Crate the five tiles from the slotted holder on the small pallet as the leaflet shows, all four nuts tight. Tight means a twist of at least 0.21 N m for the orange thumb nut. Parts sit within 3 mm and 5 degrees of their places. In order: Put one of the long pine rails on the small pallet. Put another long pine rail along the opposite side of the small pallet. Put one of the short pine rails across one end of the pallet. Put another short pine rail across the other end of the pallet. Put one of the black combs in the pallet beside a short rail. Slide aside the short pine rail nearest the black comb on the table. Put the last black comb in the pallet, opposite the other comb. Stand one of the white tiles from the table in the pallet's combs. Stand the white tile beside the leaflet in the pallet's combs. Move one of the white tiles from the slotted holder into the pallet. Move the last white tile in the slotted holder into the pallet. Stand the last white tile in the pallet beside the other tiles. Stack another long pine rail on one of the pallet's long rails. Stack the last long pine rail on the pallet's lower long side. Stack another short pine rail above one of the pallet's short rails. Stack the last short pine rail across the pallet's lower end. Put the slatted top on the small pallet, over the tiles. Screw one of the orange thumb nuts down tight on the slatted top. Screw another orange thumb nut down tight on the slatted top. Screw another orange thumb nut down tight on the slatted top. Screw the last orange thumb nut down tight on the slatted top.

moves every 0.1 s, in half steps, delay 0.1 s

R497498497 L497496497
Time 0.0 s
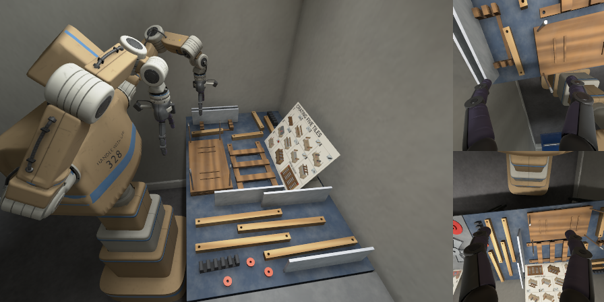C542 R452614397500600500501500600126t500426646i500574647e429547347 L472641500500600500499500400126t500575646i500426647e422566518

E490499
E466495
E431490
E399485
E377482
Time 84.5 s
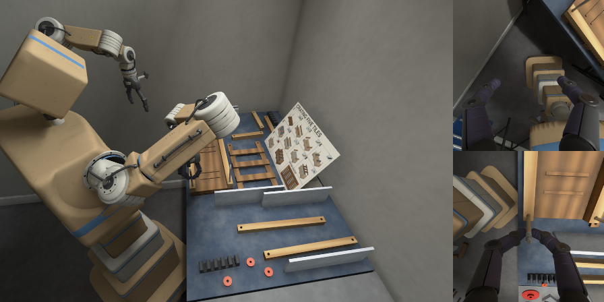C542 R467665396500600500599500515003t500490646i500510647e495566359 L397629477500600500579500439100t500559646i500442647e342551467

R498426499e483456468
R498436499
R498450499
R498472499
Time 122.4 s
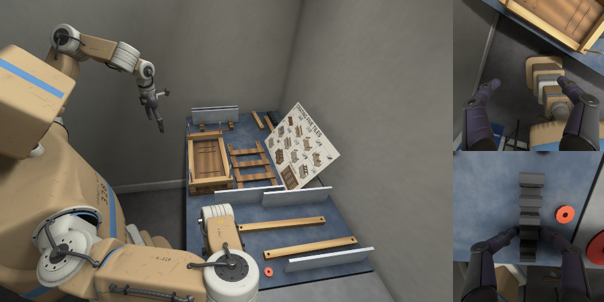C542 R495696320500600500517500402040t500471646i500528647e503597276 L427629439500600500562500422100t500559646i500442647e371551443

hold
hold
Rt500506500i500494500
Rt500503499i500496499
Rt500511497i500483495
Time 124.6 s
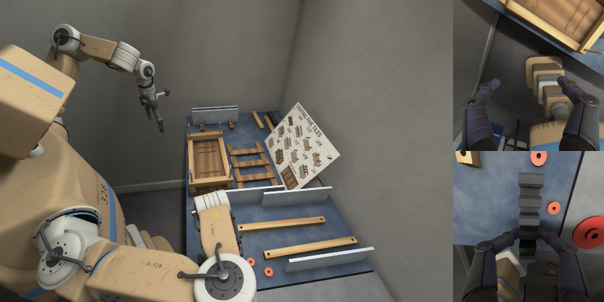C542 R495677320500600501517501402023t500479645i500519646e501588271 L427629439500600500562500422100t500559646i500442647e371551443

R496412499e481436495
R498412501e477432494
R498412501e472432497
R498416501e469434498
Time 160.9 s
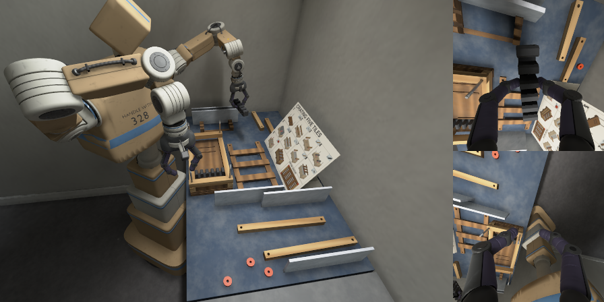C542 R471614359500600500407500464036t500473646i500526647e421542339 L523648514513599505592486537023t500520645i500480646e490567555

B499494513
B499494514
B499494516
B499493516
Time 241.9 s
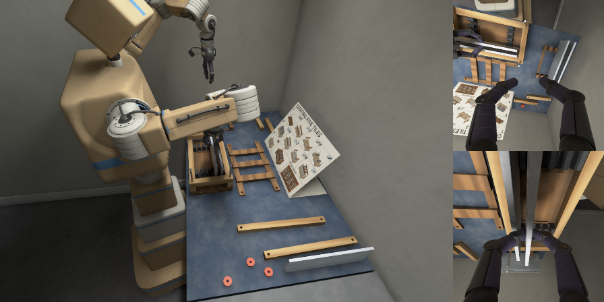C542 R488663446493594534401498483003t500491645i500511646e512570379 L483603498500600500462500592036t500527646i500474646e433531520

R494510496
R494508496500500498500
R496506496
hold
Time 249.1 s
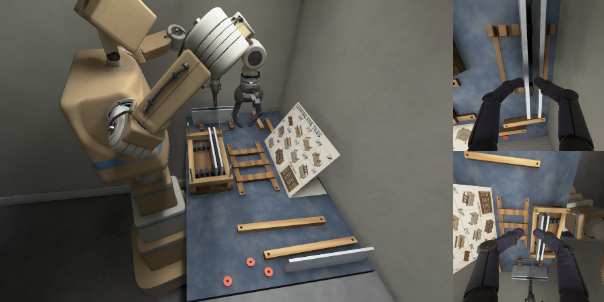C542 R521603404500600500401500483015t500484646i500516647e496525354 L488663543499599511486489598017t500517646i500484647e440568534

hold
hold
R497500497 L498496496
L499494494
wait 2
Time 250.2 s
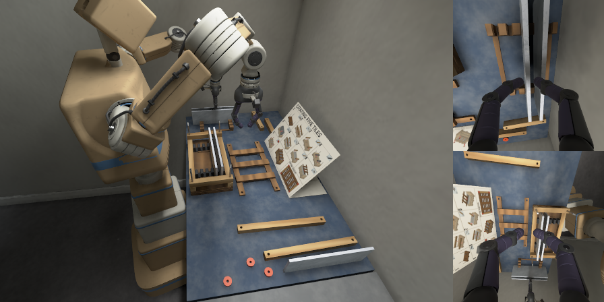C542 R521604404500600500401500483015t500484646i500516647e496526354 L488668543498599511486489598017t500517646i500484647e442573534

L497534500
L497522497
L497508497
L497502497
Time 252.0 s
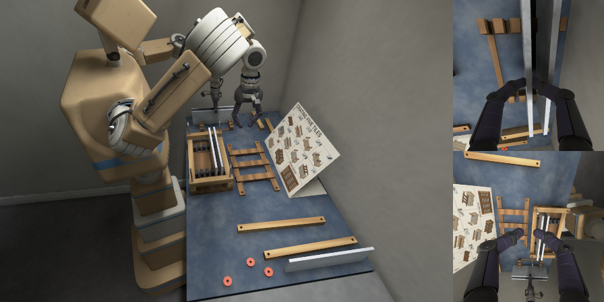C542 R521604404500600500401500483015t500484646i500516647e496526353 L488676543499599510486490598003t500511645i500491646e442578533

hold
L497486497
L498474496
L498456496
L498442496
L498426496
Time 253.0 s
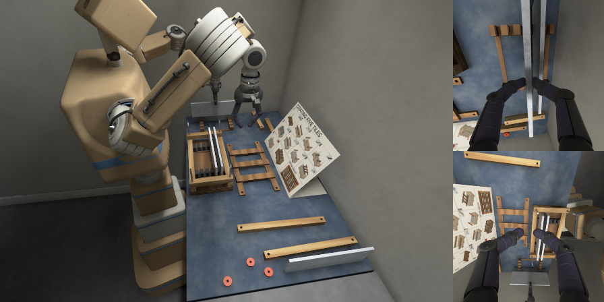C542 R521604404500600500401500483015t500484646i500516647e496525353 L488657543499599511486489598003t500511645i500491646e439565535

L498426496
L498426496e503454484
L498426496e504450480
L498424496e503450477
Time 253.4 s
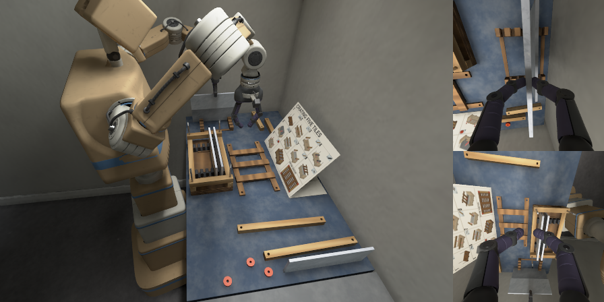C542 R521604404500600500401500483015t500484646i500516647e496525353 L488643543499599510486490598003t500511645i500491646e437556534

L497428497e505454475
L497438497e503460477
L498454496
L498472496
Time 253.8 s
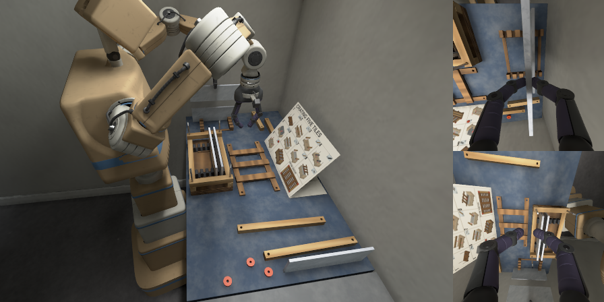C542 R521604404500600500401500483015t500484646i500516647e496525353 L488631543499599510486489598003t500511645i500491646e436548531

hold
hold
hold
hold
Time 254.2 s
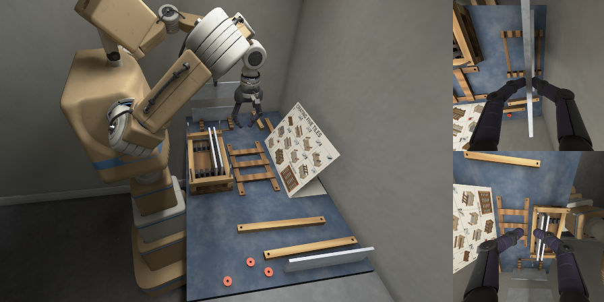C542 R521604404500600500401500483015t500484646i500516647e496525353 L488630543499599510486490598003t500511645i500491646e436548531

hold
L495492496
hold
L497492495
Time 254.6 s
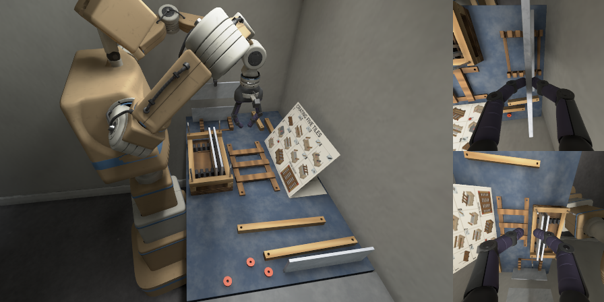C542 R521604404500600500401500483015t500484646i500516647e496525353 L488630543499599510486489598003t500511645i500491646e436548531

hold
hold
B499500499
B495501490
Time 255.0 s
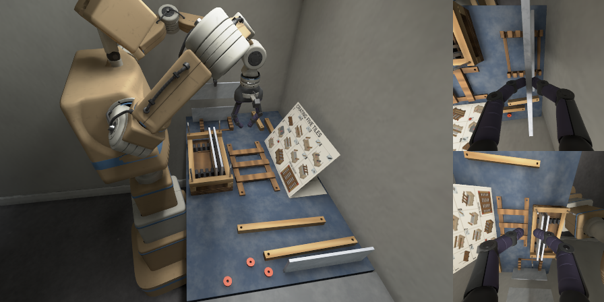C542 R521604404500600500401500483015t500484646i500516647e496525353 L488630542499599510486489598003t500511645i500491646e436548531

B488503473
B480505455
B475507443
B472507438
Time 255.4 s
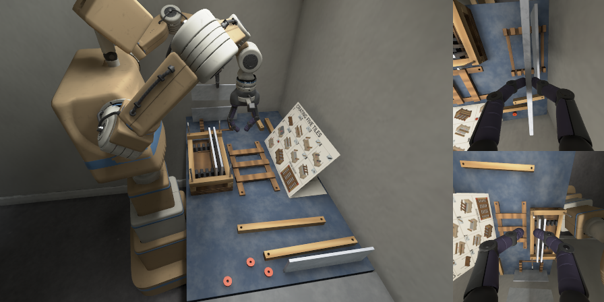C542 R514604393500600500400500492015t500484646i500516647e481525343 L494630534500599510495490599003t500511645i500491646e441548527

B473507441
B478505450
B486503467
Lt500475486i500537475
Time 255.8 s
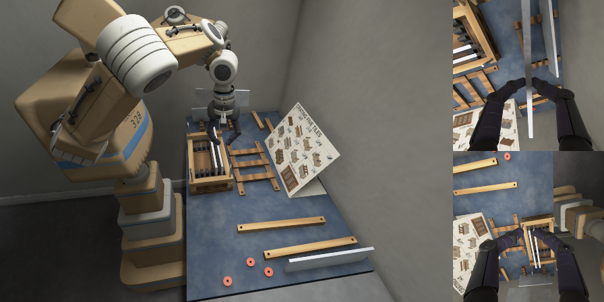C542 R498603377500600500400500508015t500484646i500516647e462526334 L500630519501599510510489599003t500510645i500491646e448548520

hold
hold
hold
hold
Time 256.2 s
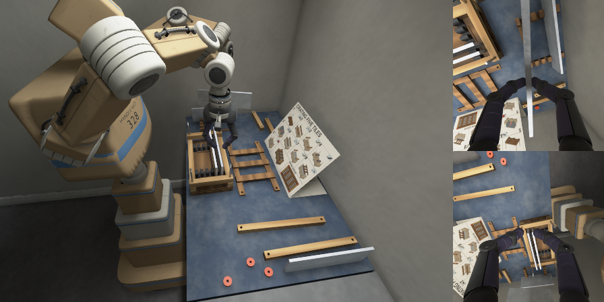C542 R498604376500600500400500509015t500484646i500516647e461525333 L502630518501599510512490599003t500511645i500491646e448548520

hold
hold
hold
hold
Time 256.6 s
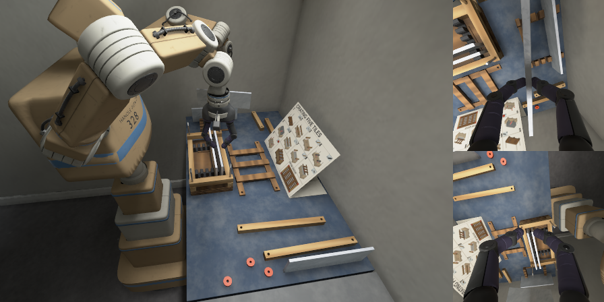C542 R498604376500600500400500509015t500484646i500516647e461525333 L501630518501599510512489599003t500511645i500491646e448548520

hold
L490492478500508500500
L486490458500520500500
L479490434500532500500e499484488
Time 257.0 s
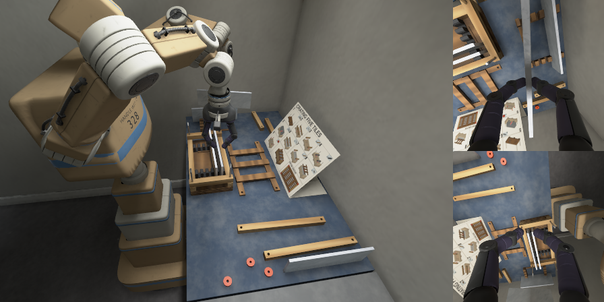C542 R498604376500600500400500509015t500484646i500516647e461525333 L501630516502599510515490598003t500510645i500491646e448547520

L475490419500540500500e499478482
L472492411499544502500e502478477
L472492411497544501500e505484474
L471492408497546501500e509488471
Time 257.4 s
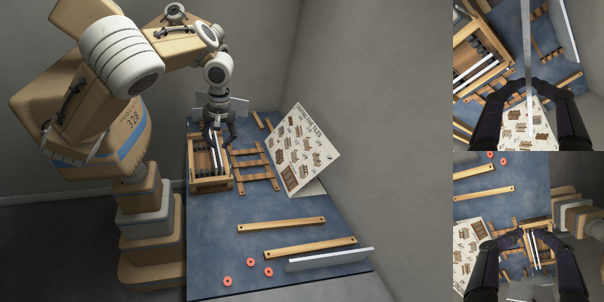C542 R498604376500600500400500509015t500484646i500516647e461525333 L496630500504599509542490590003t500510645i500491646e447543517

L473492409497546501500e512490468
L473492409499544502500e515490463
L471492408499546502500e514490458
L471492408500546500500e513490456
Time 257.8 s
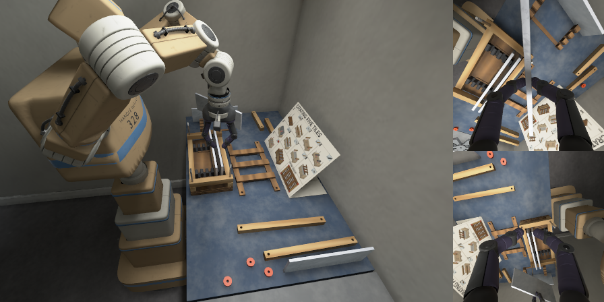C542 R498604376500600500400500509015t500484646i500516647e461525333 L491630481506600507568491572003t500510645i500491646e450541510

L472492411498546499500e512490453
L472492413497544501500e513492451
L472492413499544502500e513494447
L472492411499546502500e511494441
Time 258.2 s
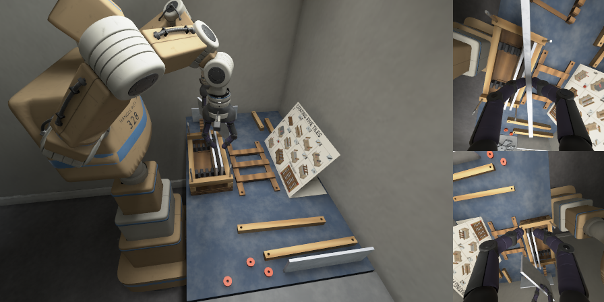C542 R498604375500600500400500509015t500484646i500516647e461525333 L486630463508600504588491547003t500510645i500491646e452539500

L473494413499544502500e509494441
L478492431497536501500e506496452
L482492448497526501500e503498464
L488492473498514499500e502500481
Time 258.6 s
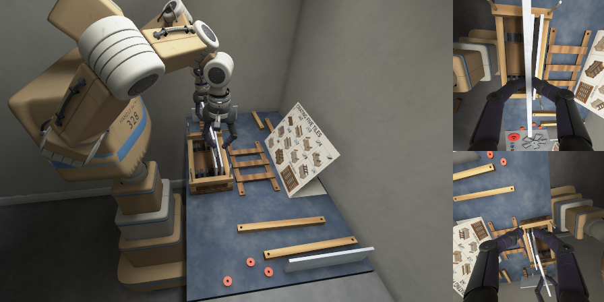C542 R498604375500600500400500509015t500484646i500516647e461525333 L482630447507600502598492520003t500510645i500491646e453538490

Le501500492
hold
hold
L497492501500500500500
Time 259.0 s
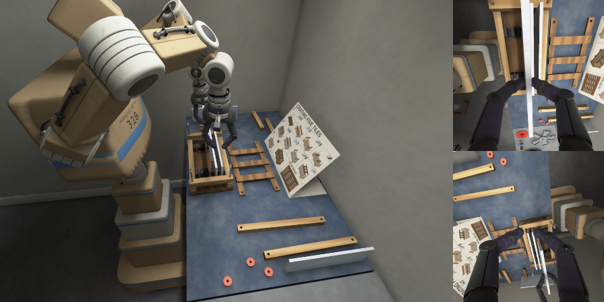C542 R498604375500600500400500509015t500484646i500516647e461525333 L481630445508600501598492516003t500510645i500491646e453538489

hold
hold
Li500537473
hold
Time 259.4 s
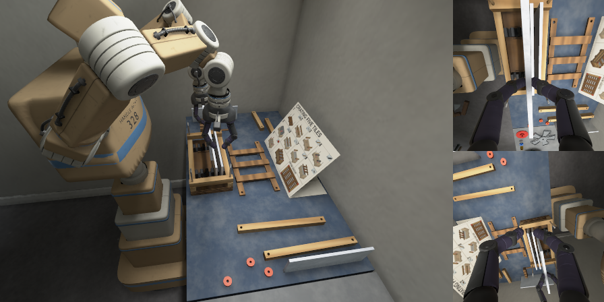C542 R498604375500600500400500509015t500484646i500516647e461525333 L481629445508600501598492516003t500510645i500491646e453538489

hold
L497494503
L498494505
hold
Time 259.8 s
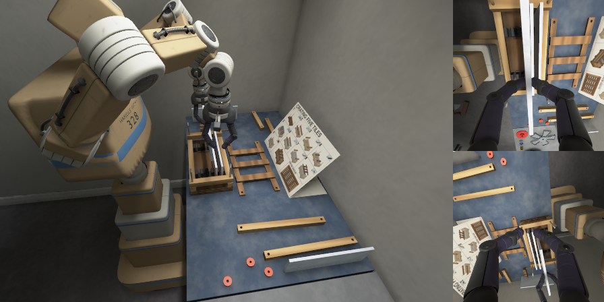C542 R498604375500600500400500509015t500484646i500516647e461525333 L481630445508600501598492516003t500510645i500491646e453538490

hold
hold
L496506500
L495522502499500502500
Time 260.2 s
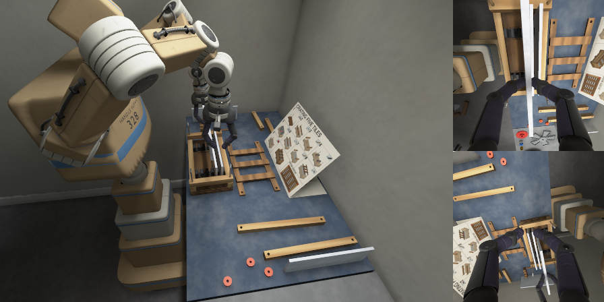C542 R498604375500600500400500509015t500484646i500516647e461525333 L481630445508600501598492516003t500510645i500491646e454539490

L495542502
L497554503499500502500
L497562503498500504500
L497560503498500504500
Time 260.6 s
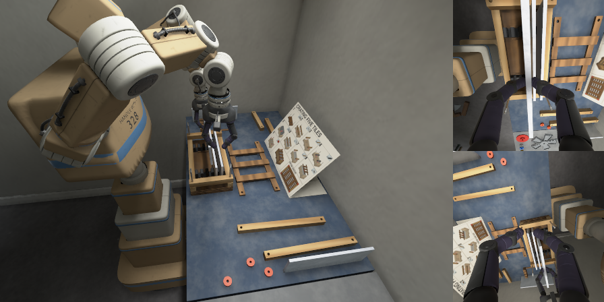C542 R498604375500600500400500509015t500484646i500516647e461525333 L481641446506600501599494516003t500510645i500491646e458546490

L497562503498500504500e519544493
L495560502e516542490
L497548501499500502500e513536491
L496532500e509526495
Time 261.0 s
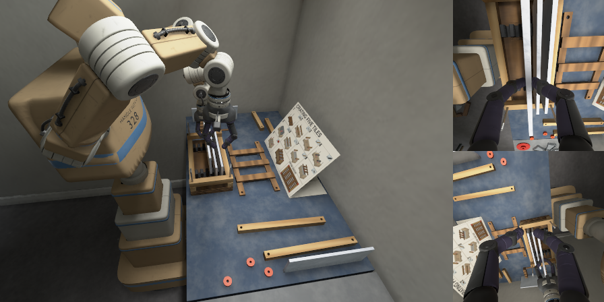C542 R498604375500600500400500509015t500484646i500516647e461526333 L481655446503600500599497516003t500510645i500491646e462555488

L497514501e505516498
Le502508501
hold
hold
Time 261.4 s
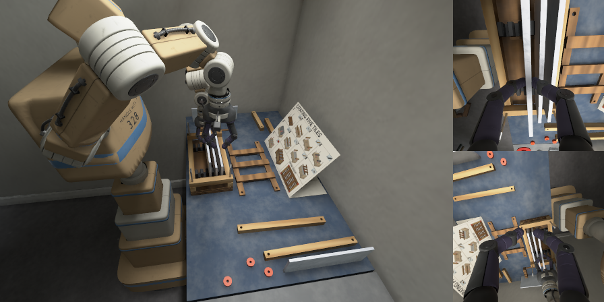C542 R498604375500600500400500509015t500484646i500516647e461526333 L481659446502600500599498516003t500510645i500491646e462558488

hold
hold
L497494501
L496498498
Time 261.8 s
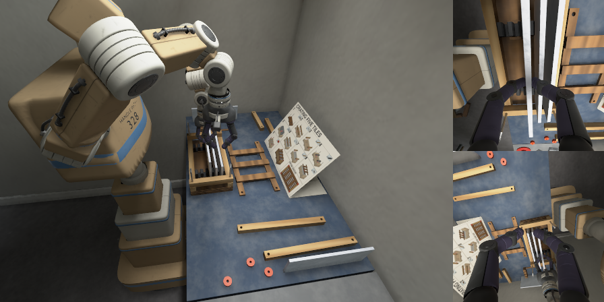C542 R498604375500600500400500509015t500484646i500516647e461526333 L481658446502600500599498516003t500510645i500491646e462558488

L496502498
L496504498
L497504501
L497502501
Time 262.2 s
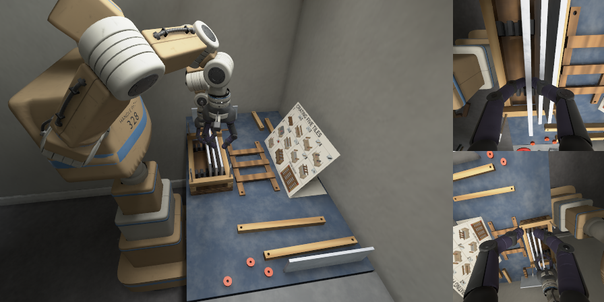C542 R498604375500600500400500509015t500484646i500516647e461526333 L481660445502600500599498516003t500510645i500491646e463559488

L497502501
L497502501
L497500501
hold
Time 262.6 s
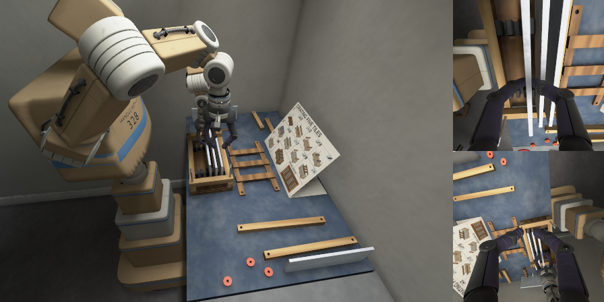C542 R498604375500600500400500509015t500484646i500516647e461526333 L481662446502600500599498516003t500510645i500491646e463561487

hold
hold
L494500499501500498500
L491506500502500495500
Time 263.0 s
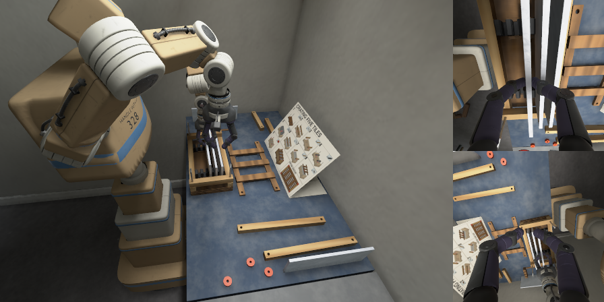C542 R498604375500600500400500509015t500484646i500516647e461526333 L481663446502600500599498516003t500510645i500491646e463561487

L491510500501500494500
L494508499500500496500
L496508500e501506492
L496506500501500498500e501506492
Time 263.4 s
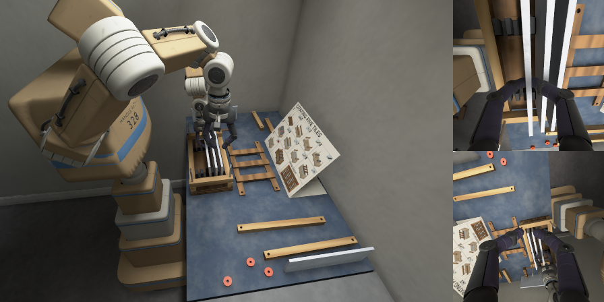C542 R498604375500600500400500509015t500484646i500516647e461525333 L480666445506600500599494516003t500510645i500491646e464563486

L497500501e501504494
Le500500500
hold
hold
L497492501
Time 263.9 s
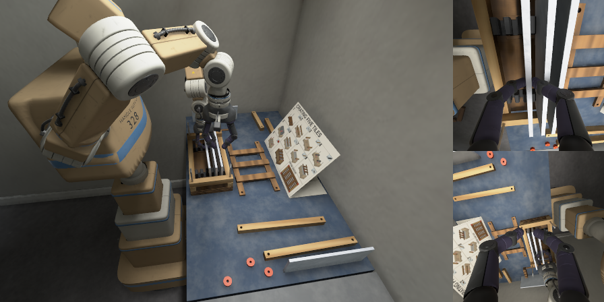C542 R498604375500600500400500509015t500484646i500516647e461525333 L480667445506600501598494516003t500511645i500491646e464563486

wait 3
L497498501t500485493i500525486
Lt500497499i500505498
Lt500502500i500498500
Lt500503500i500496500
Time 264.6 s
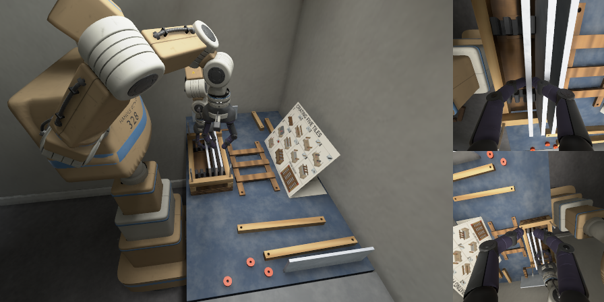C542 R498604375500600500400500509015t500484646i500516647e461525333 L480667445506600501598494516007t500512646i500489647e464563486

Lt500503500
Lt500502500
hold
hold
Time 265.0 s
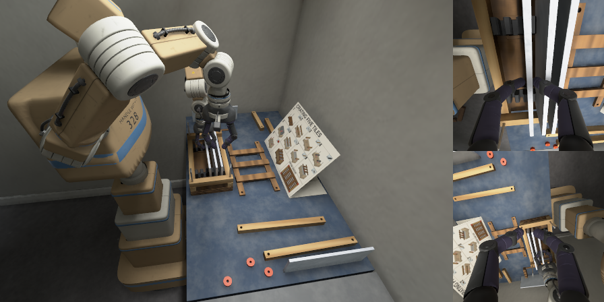C542 R498604375500600500400500509015t500484646i500516647e461526333 L480667445506600501598494516012t500515646i500486646e464563486

Lt500501500
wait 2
L497490501t500501500
L496478500
L496460500
L497444503t500504500i500495500
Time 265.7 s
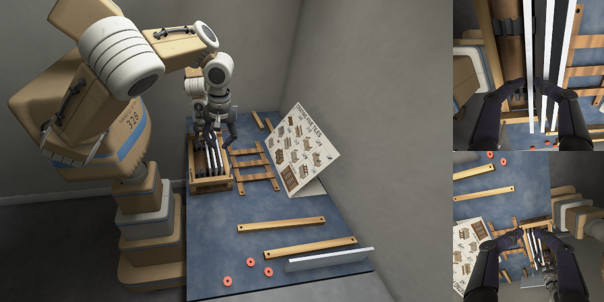C542 R498604375500600500400500509015t500484646i500516647e461526333 L480663445506600501598494516013t500516646i500486646e463560486

L499434513500496500500t500503500
L500436529500488500500t500503500
L502454563499474502500
L503478596498460504500
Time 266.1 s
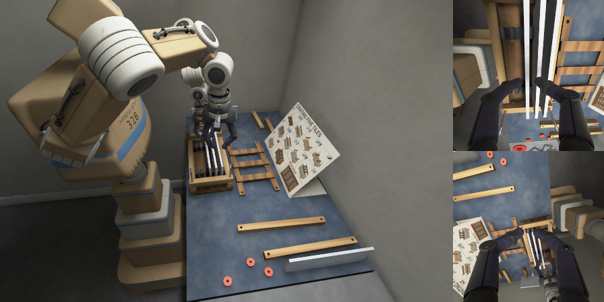C542 R498604375500600500400500509015t500484646i500516647e461525333 L480652451506600501597494525021t500519646i500482646e460552494

L504494618498452504500e477498590
L504498622501450503500
L504496622501450503500
L505496625499448502500
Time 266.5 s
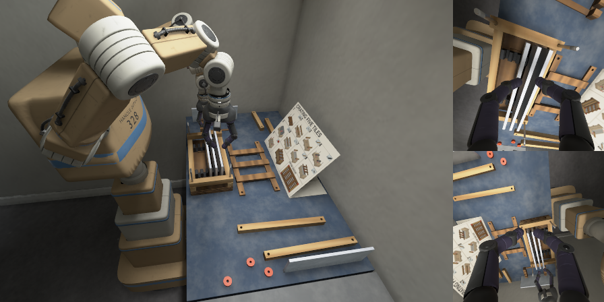C542 R498604376500600500400500509015t500484646i500516647e461525333 L482651476504600502582496556021t500519646i500482646e454552513

L506498623499448502500
L506498623499448502500
L506498623499448502500e457524566
L505498621500448500500
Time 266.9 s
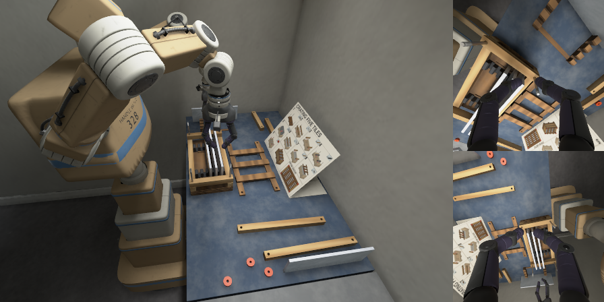C542 R498604376500600500400500509015t500484646i500516647e461525333 L483651501502600501556498583021t500520646i500481646e444555530

L505498621502448501500
L505496621502450501500
L505496621500450500500
L505498621500448500500
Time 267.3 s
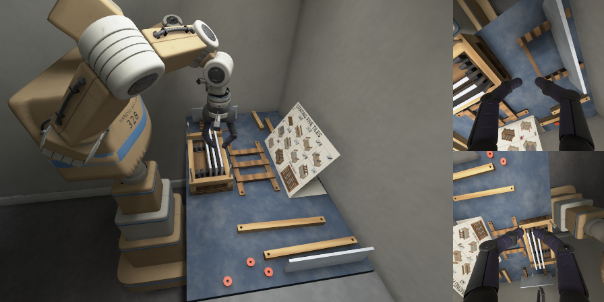C542 R498604376500600500400500509015t500484646i500516647e461525333 L485651527500600501523499597021t500520646i500481646e436559539

L506502619500450500500
L505508610500452500500
L504526583500464500500
L503542552503478499500
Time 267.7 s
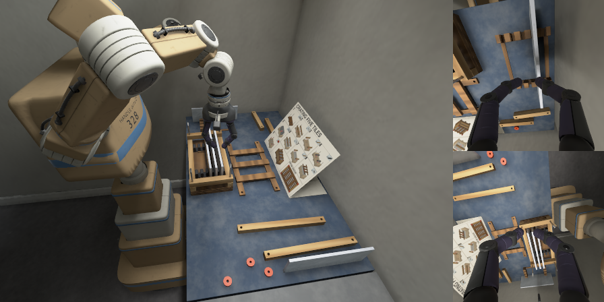C542 R498604376500600500400500509015t500484646i500516647e461525333 L486654549499600499490501599021t500520646i500481646e436564541

L501550522503490499500
L498544504e512540499
L498526495e506532501
hold
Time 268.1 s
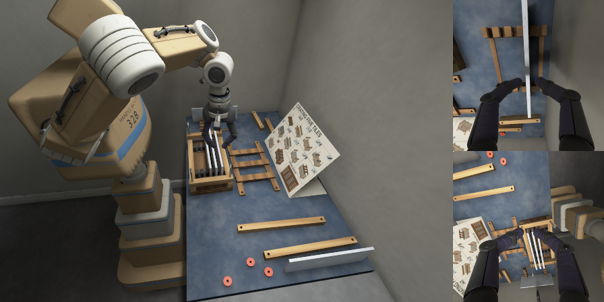C542 R498604376500600500400500509015t500484646i500516647e462525333 L486663552500600500485500599021t500520646i500481646e437571541

hold
hold
hold
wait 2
L498496495
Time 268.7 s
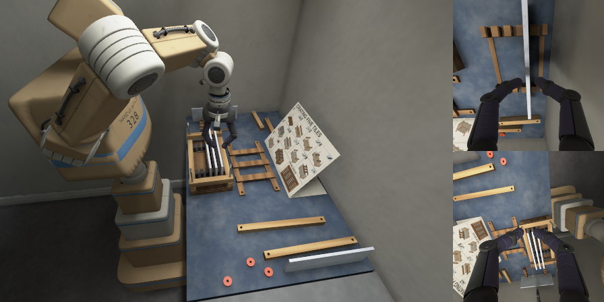C542 R498604376500600500400500509015t500484646i500516647e461525333 L486663552500600500486500599021t500520646i500481646e437572541

L499496493
hold
hold
hold
L497518497
